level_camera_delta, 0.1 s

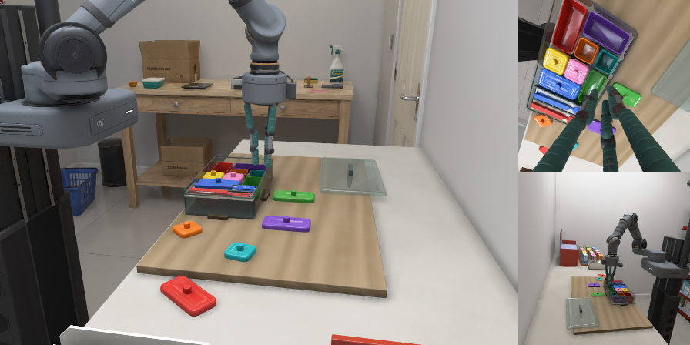R 11 300 969, -1 100 0, 49 0 87, 22. Base. Camera 409, 0 33 95, 100 0 0

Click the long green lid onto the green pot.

R546510489499501499500 B500500500
